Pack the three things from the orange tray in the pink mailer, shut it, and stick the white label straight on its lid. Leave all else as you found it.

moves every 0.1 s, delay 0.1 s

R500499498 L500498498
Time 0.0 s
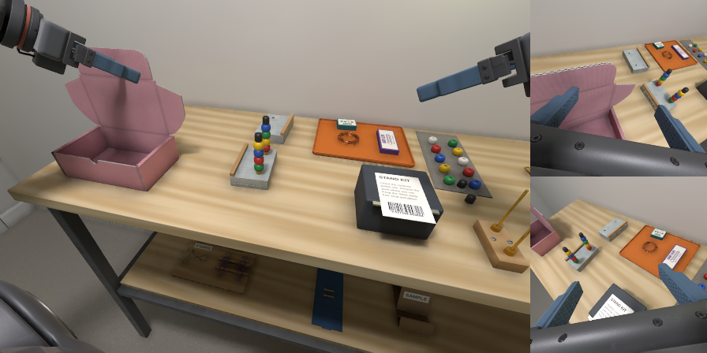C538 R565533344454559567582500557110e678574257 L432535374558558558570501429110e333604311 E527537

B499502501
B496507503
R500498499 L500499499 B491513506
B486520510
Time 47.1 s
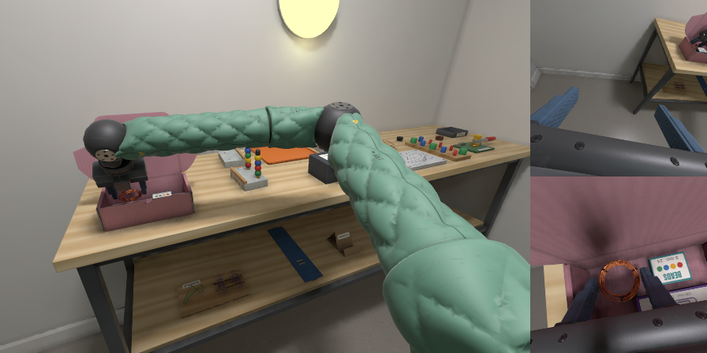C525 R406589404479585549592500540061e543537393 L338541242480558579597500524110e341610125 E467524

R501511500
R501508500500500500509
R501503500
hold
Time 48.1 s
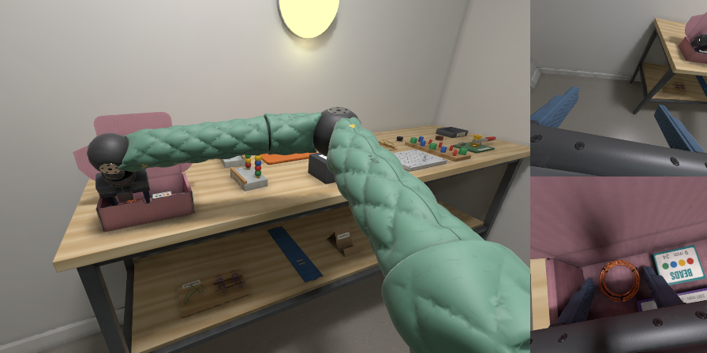C525 R406595404479585549592500540070e543540394 L338541242480558579597500524110e341610125 E467524

R503459494500500500497e497481496
R505455490
R507455486
R508461484500500500497
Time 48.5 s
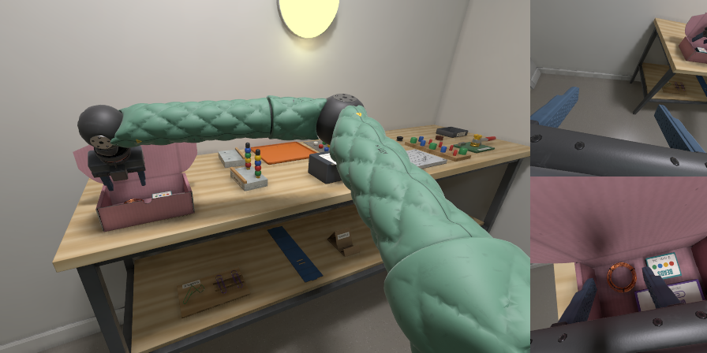C525 R407578402479585549592500540067e544531392 L338541242480558579597500524110e341610125 E467524

R508467485
R506481491500500500497
R503492496
R501499500500500500497
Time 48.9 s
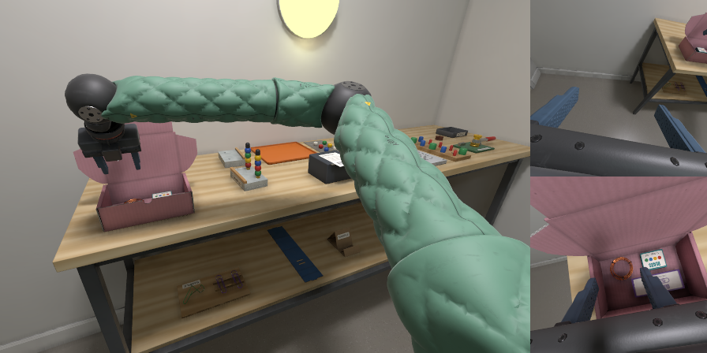C525 R409565396479585549592500540061e545526391 L338541242480558579597501524110e341609125 E467524

hold
R501499500500500500497
hold
R502498499500500500497
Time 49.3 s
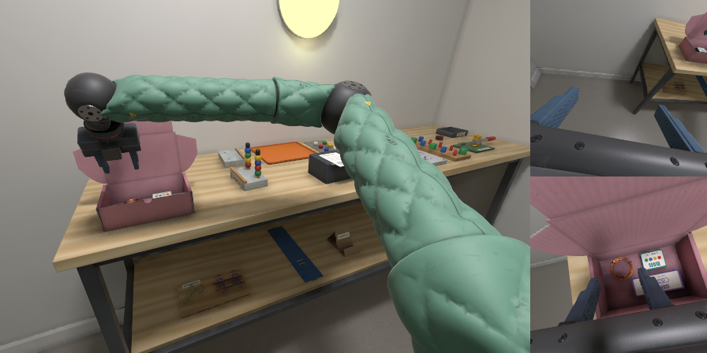C525 R409565396479585549592500540055e545526391 L338541242480558579597500524110e341609125 E467524

B499504497
B499511491
R500499499 B498520484
B498528477
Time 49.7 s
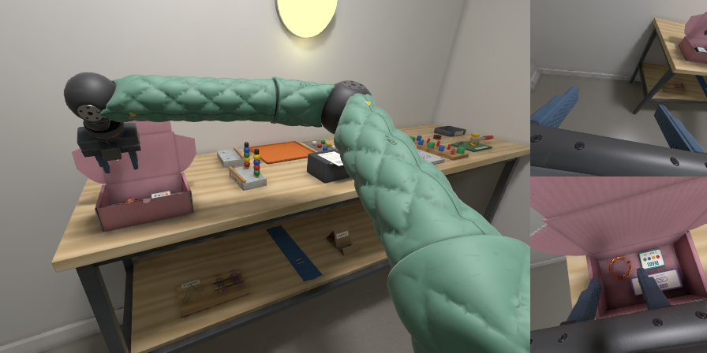C525 R409565396479585549592500540052e545526390 L338541242480558579597501524110e341610124 E467524

R500499499 B497536471
R501498499500500500497 B497541465
R502499500500500500497 B496548460
B496552456
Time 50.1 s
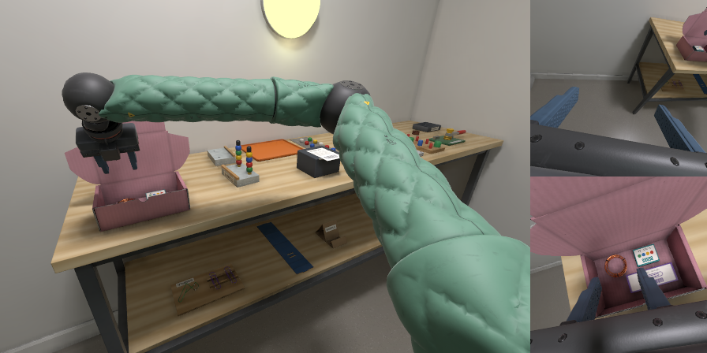C525 R409565396479585549592499540052e545526388 L337541242480558579597500524110e338610125 E467524

B496557453
B497559451
B496562449
B496560450
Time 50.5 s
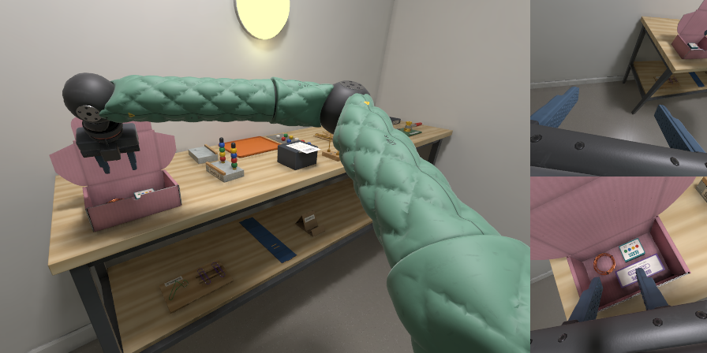C525 R409565396479585549592499540049e545526388 L337541242480558579597501524110e337610126 E467524

B496561449
B497558451
B496554455
B496551458
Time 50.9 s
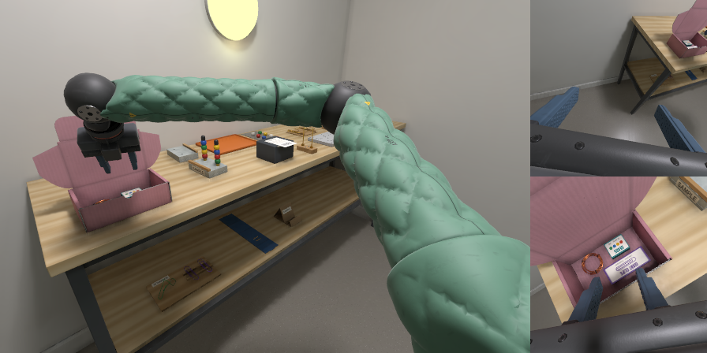C525 R409565396479585549592499540049e545526391 L338541242480558579597500524110e341609125 E467524

R502498500 B497545463
B498538468
B498530475
B498523480
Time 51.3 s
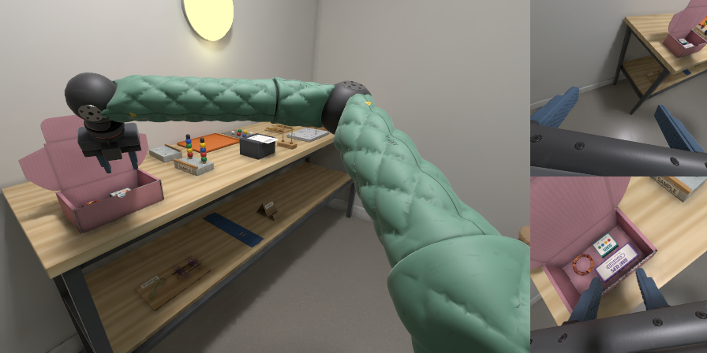C525 R410565397480585549592499540049e546526391 L338541243480558579597500524110e342609125 E467524

B498514488
hold
hold
hold
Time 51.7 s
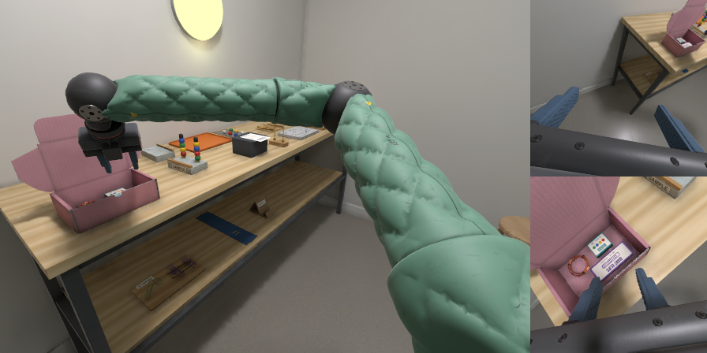C525 R410565397479585549592499540049e546526391 L338541243480558579597500524110e342609125 E467524

hold
hold
hold
hold
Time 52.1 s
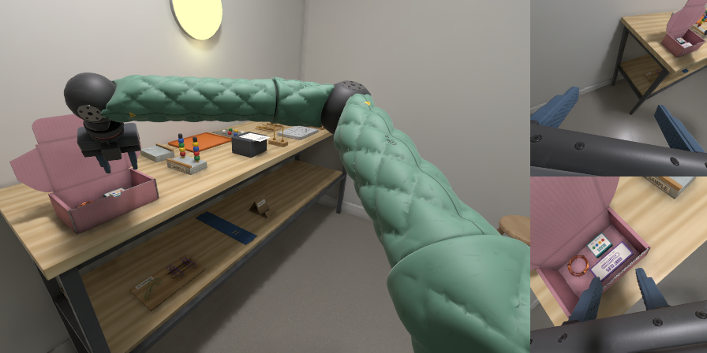C525 R409565396479585549592499540049e545526391 L338541242480558579597501524110e341610125 E467524

hold
E502500
E519500
E547500
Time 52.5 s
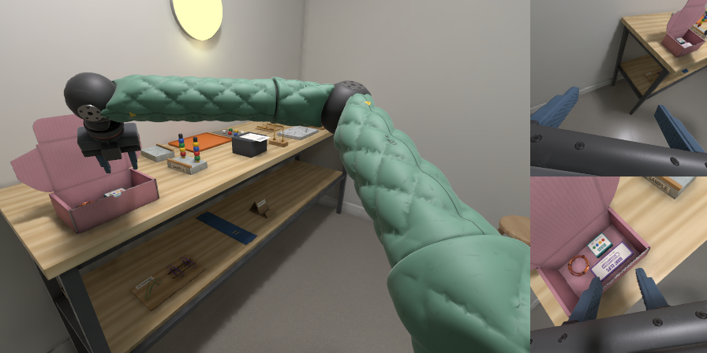C525 R410565397480585549592499540049e545526391 L338541242480558579597501524110e341609125 E467524

E577500
E592500
E583500
E555500
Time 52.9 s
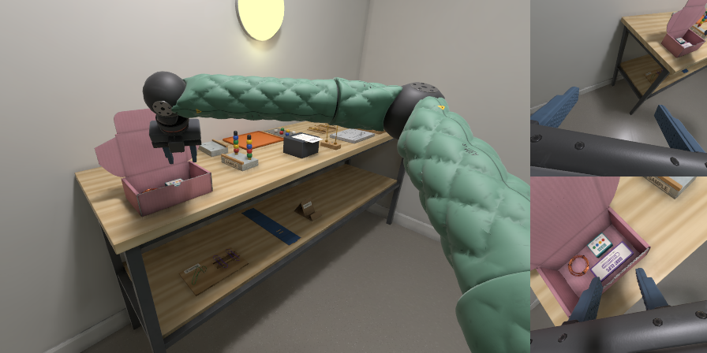C525 R454565413492585552599499516049e584526375 L347541281500558581600500500110e322609166 E481524

hold
hold
hold
hold
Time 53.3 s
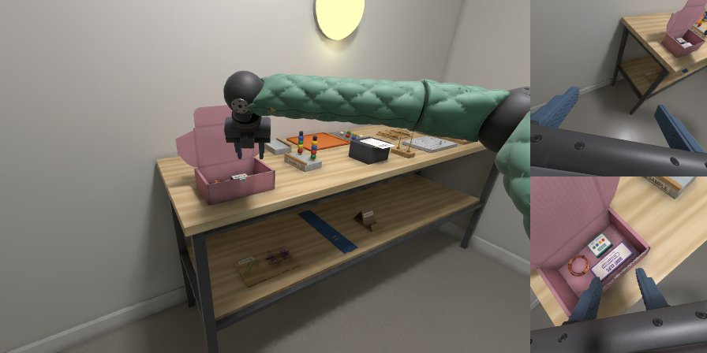C525 R490565418502585553600499498049e611526356 L360541308515558580598500481110e314609200 E492524

hold
hold
R503494504500495498497
R505488510499490496500
R507483514499485495500
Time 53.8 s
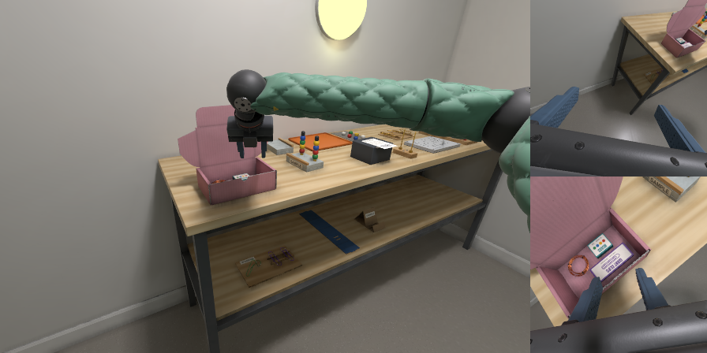C525 R491564420501585553600497502048e612526356 L360541309515558580598500481110e314609201 E492524

R507482515498483494497
R508482516498482493500
R507483517498482493497
R507483517498482493500
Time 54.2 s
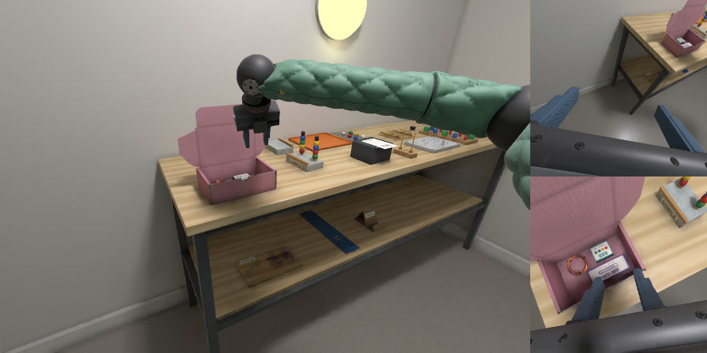C525 R494557426497587550596489526040e613524354 L360541309515558580598501481110e314609201 E492524

R507483516498482493496
R507483516498482493500
R507484515498482494500
R507486515497482494500e491497503
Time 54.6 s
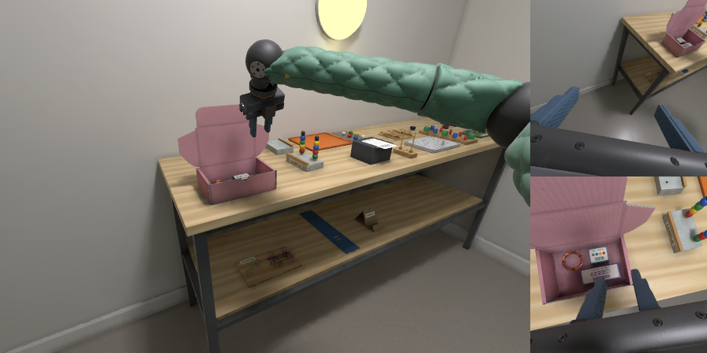C525 R496551433493589546585481550036e612523354 L360541309515558580598501481110e314609201 E492524

R506487515497483493500
R506487515497482493500
R505489514497482494500
R506490515496482494500
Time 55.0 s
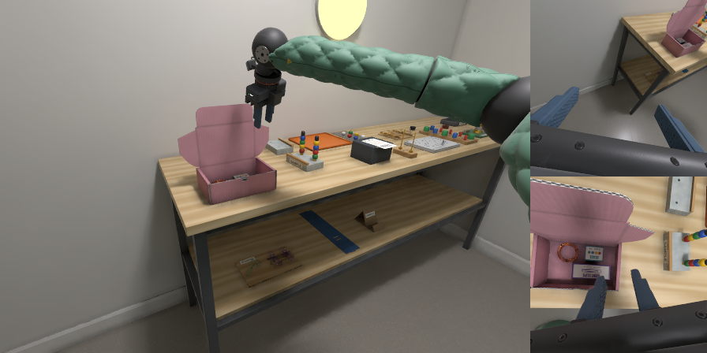C525 R498546440491591539567476570036e610521355 L360541309515558580598500481110e314609201 E492524

R506490514496483493500
R505490514496482493500
R504491513496482494500
R504493513496482495500
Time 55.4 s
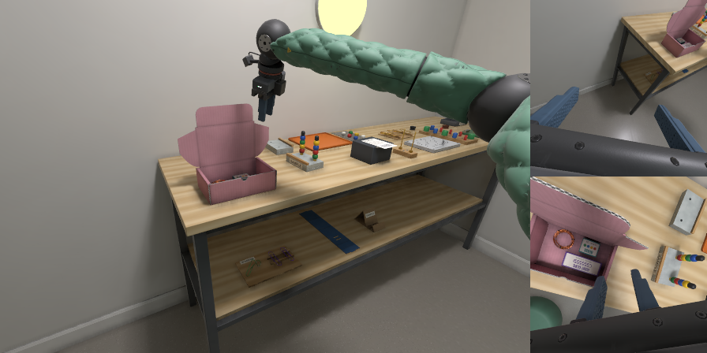C525 R500543446491595531545476586036e605521356 L360541309515558580598501481110e314609201 E492524

R504494513496482495500
R504495513496482494500
R503495512496483494500
R502497511495483495500
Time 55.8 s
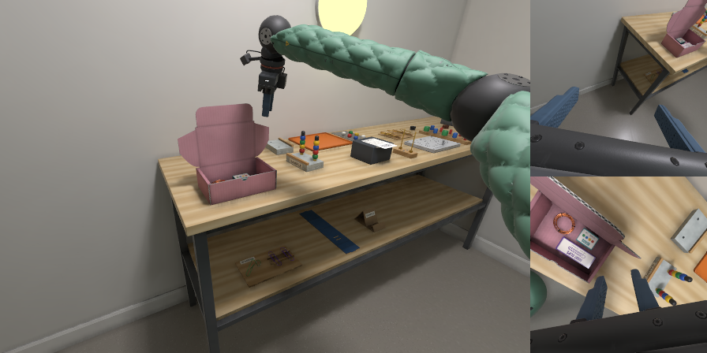C525 R501541452491597523519479596036e599521358 L360541309515558580598501481110e314609201 E492524

R502498511495482496500
R502500512495481496500
R501501511495482496500
R500502510495483496500
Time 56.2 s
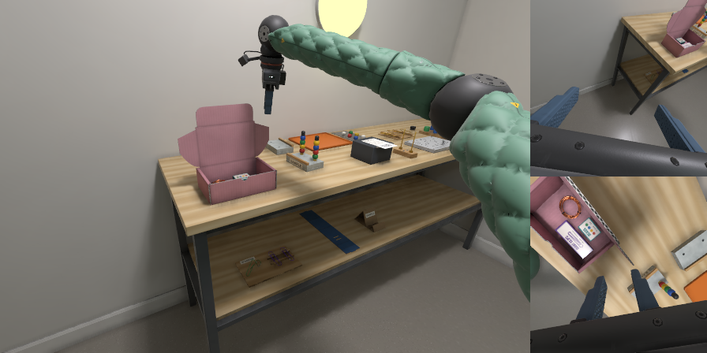C525 R501541457493599513493486599036e591521361 L361541309515558580598501481110e314609201 E492524

R500504510495482496500
R499506510494481497500
R498508509494482497500
R498508508495484498500
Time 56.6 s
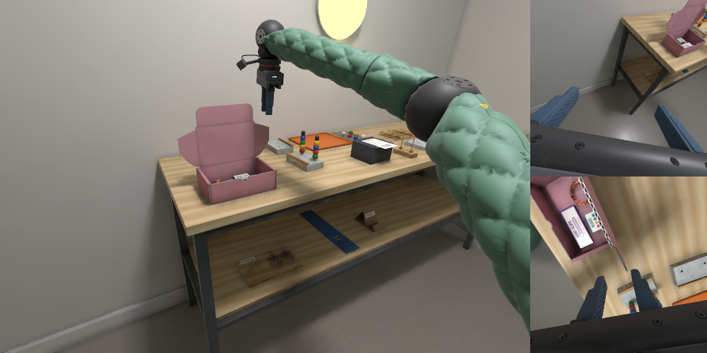C525 R500543462495600503467495594036e580522363 L361541309515558580598501481110e314609201 E492524

R498506505497487499500
R500503502498493500500
hold
hold
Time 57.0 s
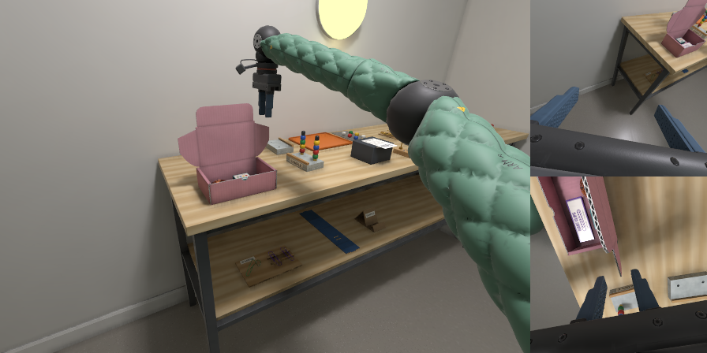C525 R499546464497600498453500588036e573524365 L361541309515558580598500481110e314609201 E492524

R501499499501500500500
R501499499
hold
hold
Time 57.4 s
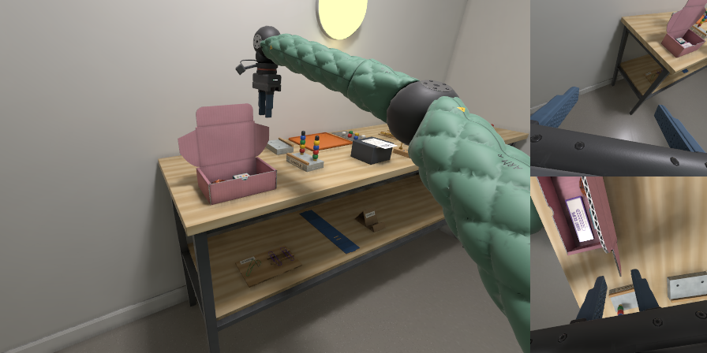C525 R499546464497600498453500588036e573524365 L361541309515558580598500481110e314609201 E492524

hold
R502498498
R503498498
hold
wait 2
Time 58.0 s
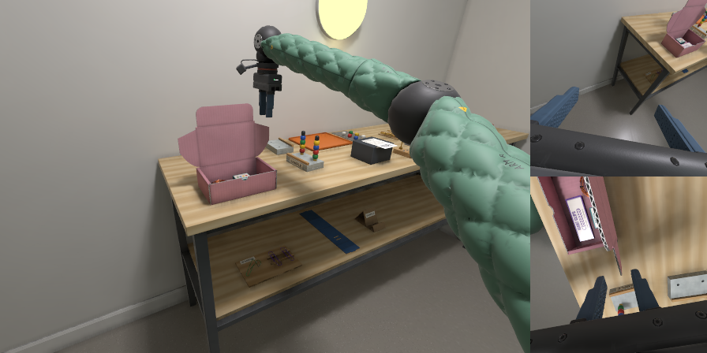C525 R500546464497600498453500588036e573524365 L361541309515558580598500481110e314609201 E492524

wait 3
L501499500
L501499502500500499500
L502499503e500501503
L502498503500501499500e500502505
L502498503500501499500e500502506
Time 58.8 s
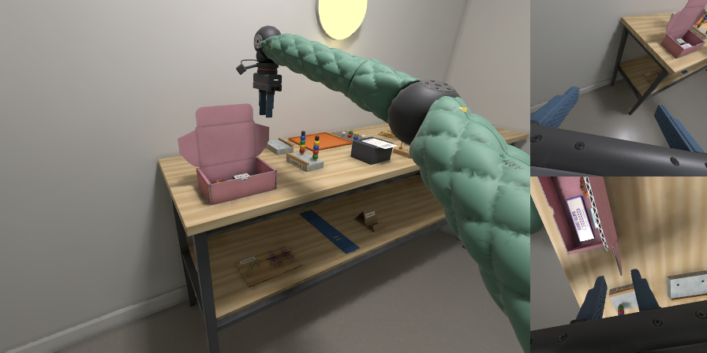C525 R500546464497600498453500588036e573524365 L361542310516558580598499481110e314610201 E492524

L502499504500501498500e500502505
L503499505501501498500e500502505
L503499506501501498500e500502506
L503499507500501498500e500502508
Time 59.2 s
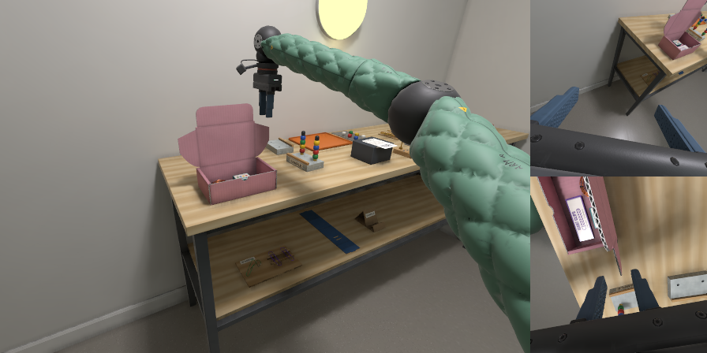C525 R500546464497600498453500588036e573523365 L361541312519557580598497479110e314610203 E492524

L503499508500501498500e500501509
L504499509500501498500e500502509
L504499510500502497500e500503510
L505498510501502497500e501502512
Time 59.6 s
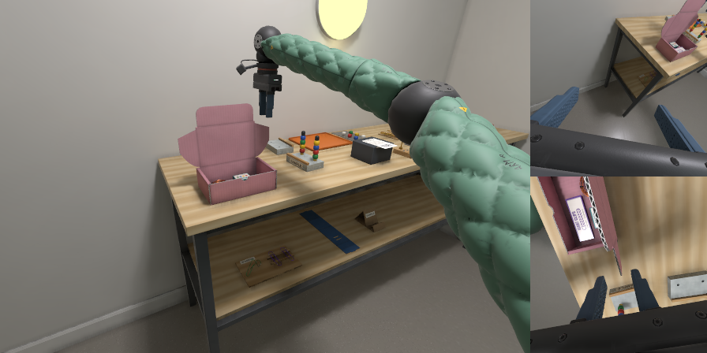C525 R500546464497600498453500588036e573524365 L362542316522557579597494478110e314612207 E492524

L505499511501502497500e501503513
L506499512500502497500e499502511
L506498512500502497500e500501513
L507499513500502497500e500502515
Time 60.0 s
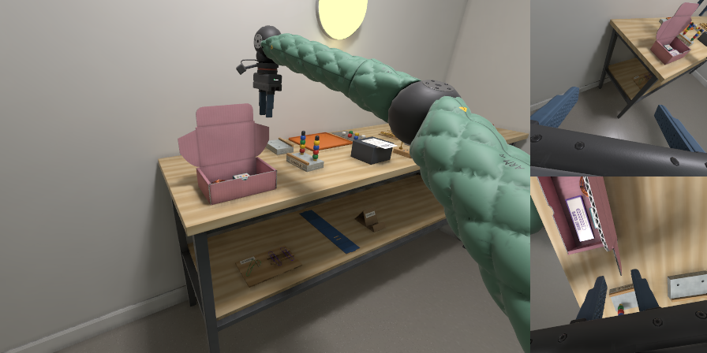C525 R500546464497600498453500588036e573524364 L364542320526556579596490475110e314612212 E492524

L507499514500502497500e501502516
L508499516500502496500e500502516
L509498516500502496500e501501517
L510498517500502496500e501502518
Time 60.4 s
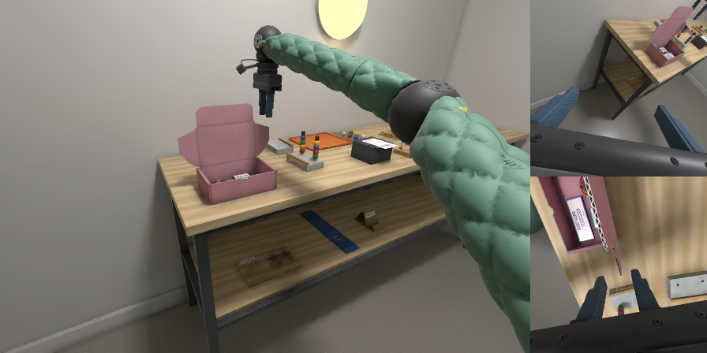C525 R500546464497600498453500588036e573523364 L366542327532554578595484472110e314613218 E492524

L510497517500503497500e501501519
L512499518500503497500e501501520
L513499519500503496500e502501521
L514498519500502496500e502501521
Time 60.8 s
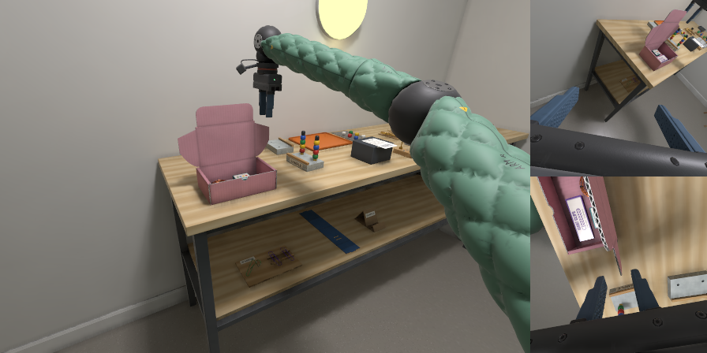C525 R500546463497600498453500588036e574524364 L370542334537553576593480469110e314613226 E492524

L516498520499503496500e502500523
L517499520499503496500e503500525
L518498521499503496500e503500525
L519498521499503497500e504499526
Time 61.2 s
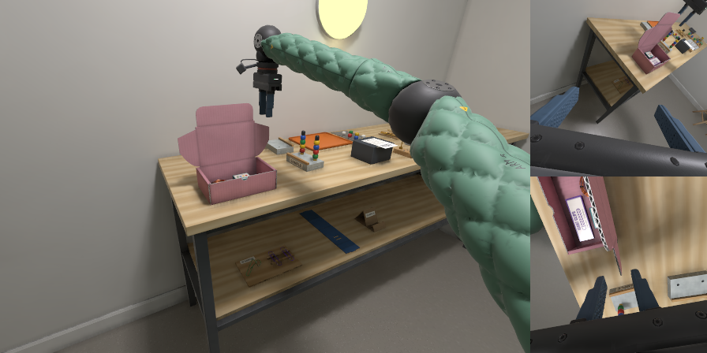C525 R500546463497600498453500588036e574523364 L377542344543552574590474465110e315612235 E492524

L521497521499503497500e504497526
L522497521499503497500e504497526
L523497522499503497500
L524497522499503497500
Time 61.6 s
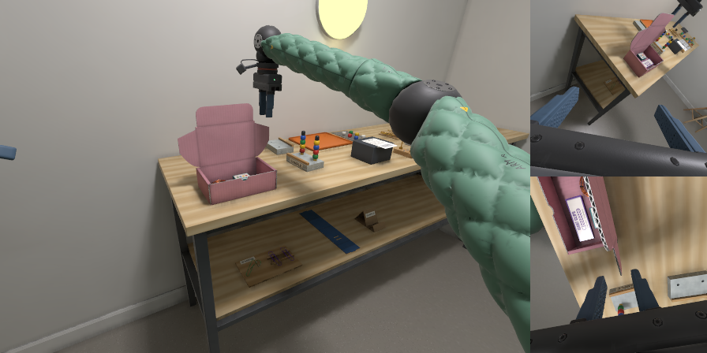C525 R500546463497600498453500588036e574523364 L385542353549551571587469462110e316610244 E492524

L525497521499503498500e505494528
L526496520498503498500e504491526
L527495520498503498500e505488528
L528496520498503499500e506490528
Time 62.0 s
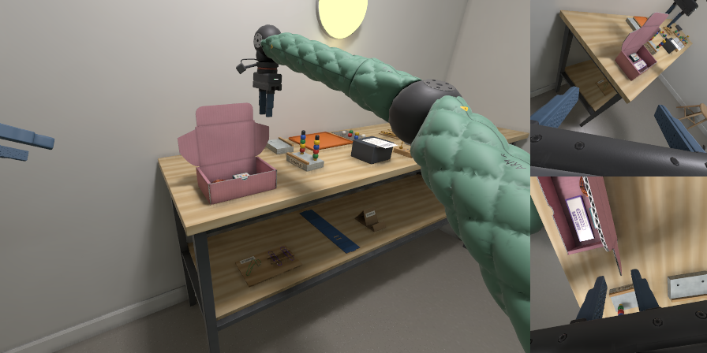C525 R500546463497600498453500588036e574523364 L395542362553552567584465459110e317606255 E492524

L528497520499503499500e507490528
L528496520499502499500e506488526
L528496519498502500500e506486526
L530496518498502501500e506484526
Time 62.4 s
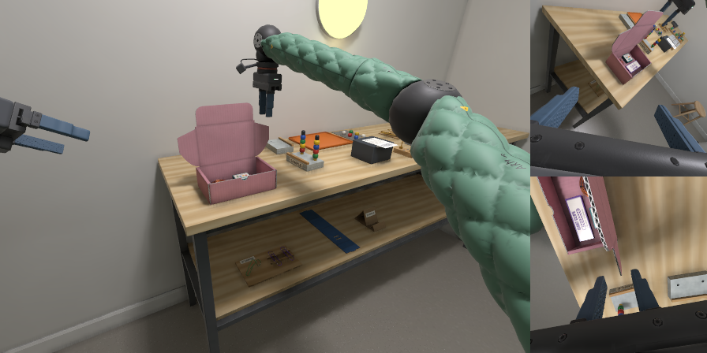C525 R500546463497600498453500588036e574523364 L406541371556553564583463457110e319600265 E492524

L530496518498502501500e507483527
L529497517498502501500e507483525
L528497516498502501500e508482525
L528497516498502502500e507479523
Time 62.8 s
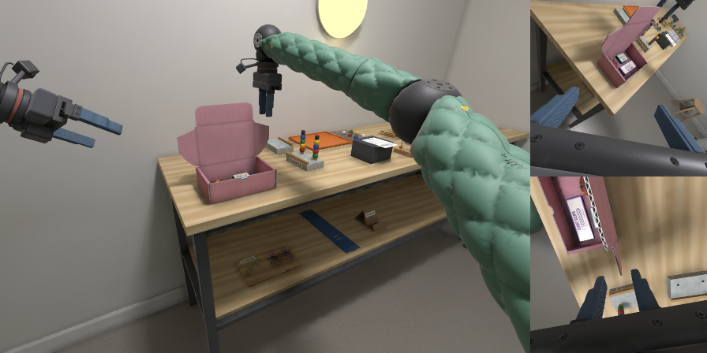C525 R500546463497600498453500588036e574523364 L416540378557555560582463456110e321592276 E492524

L527498515498501502500e506479520
L526498514499501502500e507479519
L525499514499500502500e507479518
L525498514498500503500e508477520
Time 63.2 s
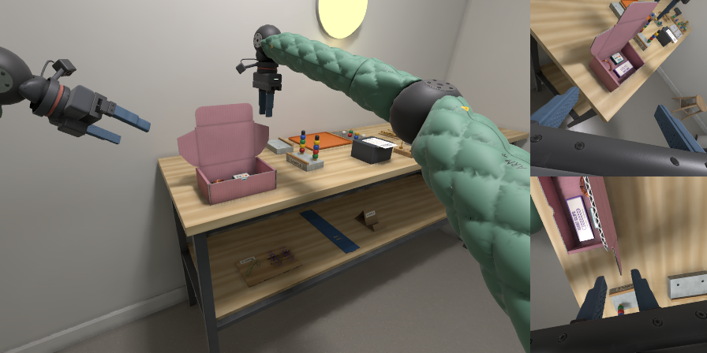C525 R500546463497600498453500588036e574523364 L428540385557559557582464455110e323582283 E492524

L523499513498500503500e508476518
L521500512499500504500e508476516
L519500512499499504500e508475515
Re487505502 L519500511499499504500e508476515
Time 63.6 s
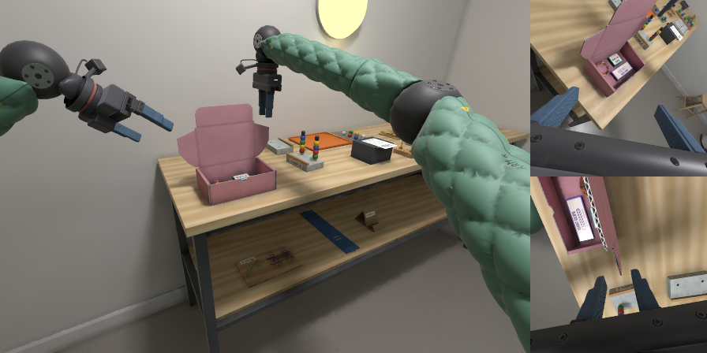C525 R499547463497600498453500588036e574524363 L437542391554563556584467457110e325572290 E492524

L518501512499499504500e508476515
L516501512499499504500e509476513
L514502512499498504500e509476512
L513503511499498504500e509476511
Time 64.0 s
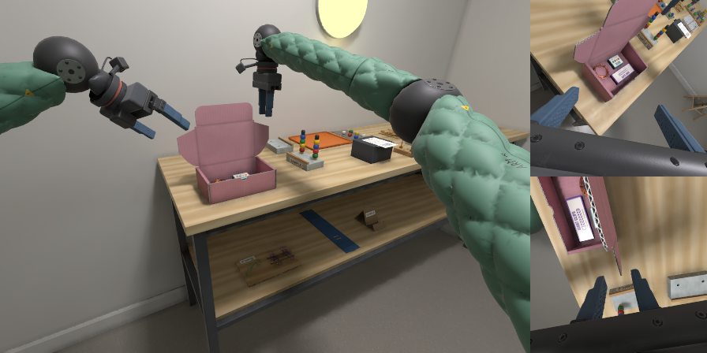C525 R499546463497600498453500588036e574523363 L443542396550567556586471458110e328559294 E492524

L513504511499498504500e510475511
L511504511499497505500e510474510
L509504511499497505500e510475509
L507504511499497505500e510478509
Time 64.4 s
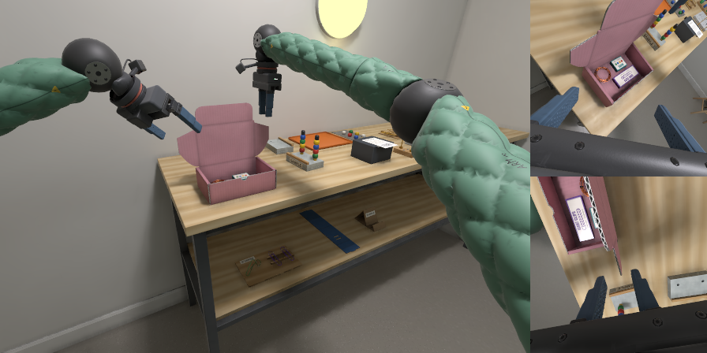C525 R499546463497600498453500588036e574523363 L448544402543571556589476462110e331548297 E492524

L506504511500497504500e510478508
L504505510500497504500e510479507
L502504510500497505500e510478506
L501503509500497505500e510480506
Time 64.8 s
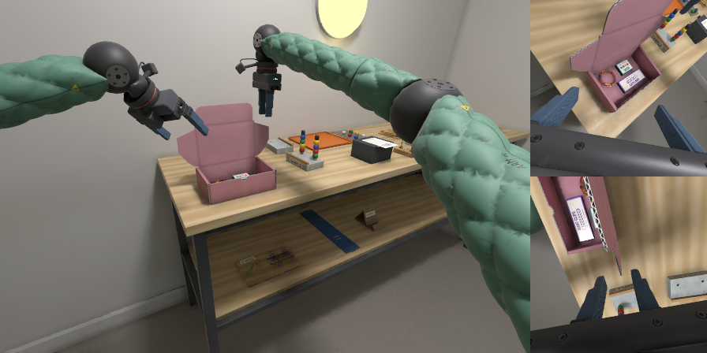C525 R499546463497600498453500588036e574523363 L450547406537573557592480466110e334537299 E492524

L500502509500497504500e510480505
L498502508500496504500e509481504
L496501508500496504500e509482504
L496501508501497504500e509483504
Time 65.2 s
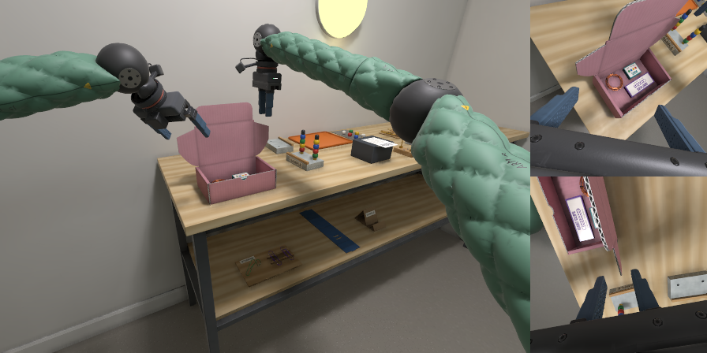C525 R499546463497600498453500588036e573523363 L449548411529576559595487471110e337527299 E492524

L495501507501497504500e509485504
L495500507501497504500e509486504
L494499506501497503500e509486503
L494499506500497503500e508487503
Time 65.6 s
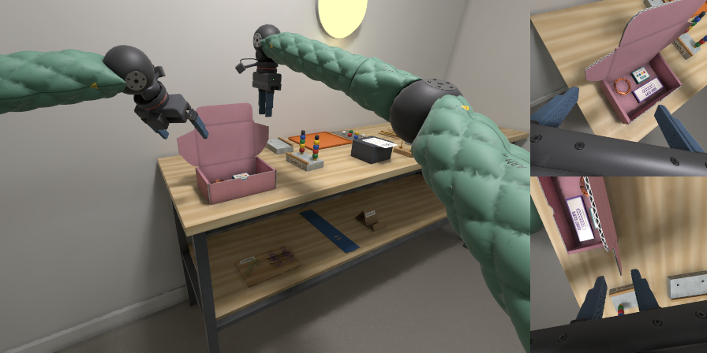C525 R499546463497600498453500588036e573523363 L446550414522576561596492475110e339519298 E492524

L493498505500497503500e508489504
L494498504501497503500e508490504
L494499504501497503500e507492503
L495498503501498502500e507493504
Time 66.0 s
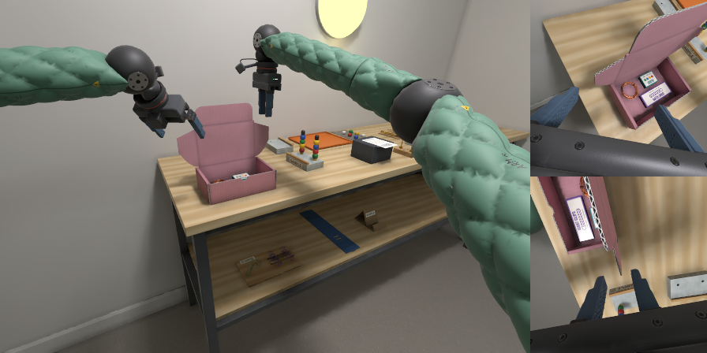C525 R499546463497600498453500588036e573523363 L443550417517577562598496479110e341513297 E492524

L495498503500498502500e506494504
L496497502500498502500e506495504
L497498502e506497505
L497498502501499501500e505498505
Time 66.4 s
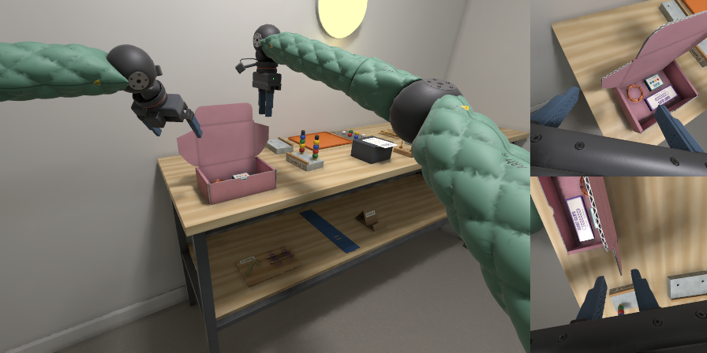C525 R499546463497600498453500588036e573523363 L441549418513577563598499481110e342509296 E492524

L498498501501499501500
L499498499
L500498499
hold
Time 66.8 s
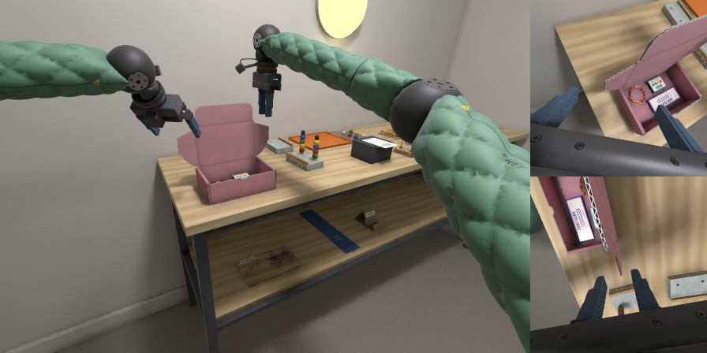C525 R499546463497600498453500588036e573523363 L439550419512577563598500482110e343508295 E492524

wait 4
L502497498
hold
L502497498
hold
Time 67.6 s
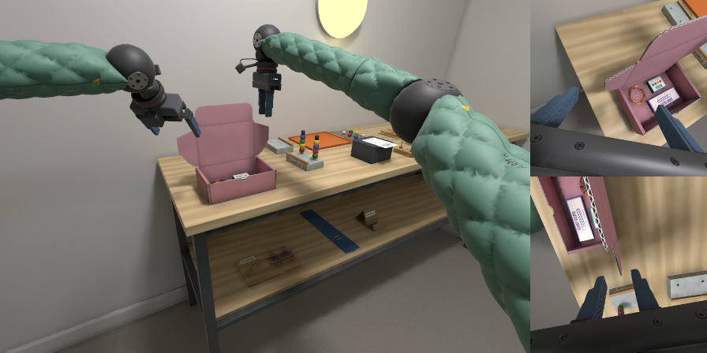C525 R499546463497600498453500588036e573523363 L440549419512577563598500482110e343507295 E492524

hold
R502506499 L503504505500500500493
R502513499 L504511510
R503521499 L505518516500500501500
R502523499500501500500 L505519518e512509519
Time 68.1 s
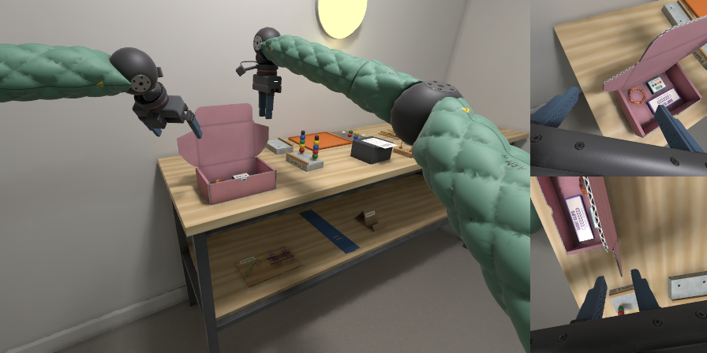C525 R500549463497600499453500588036e575524364 L440552421512577563598499482110e344508297 E492524

R502522498 L505519518e513509520
R501519498 L505518516e512511519
R501516497 L504517514e510514519
R500514497 L504516513500500500493e510513518
